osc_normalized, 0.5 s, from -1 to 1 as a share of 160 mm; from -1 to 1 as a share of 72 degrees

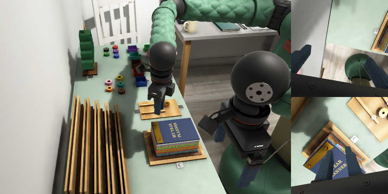R 801 139 121, 0 0 -100, -61 -79 0, 24. L 745 478 256, -1 0 -100, -8 -100 0, 110. Camera 1006 752 684, -19 -76 -62, -97 24 1

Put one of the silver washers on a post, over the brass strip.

[-0.084, -0.244, 0.001, 0.001, 0.005, -0.288, 0.56, 0.000, -0.001, 0.000, 0.000, 0.000, 0.000, -1.00]
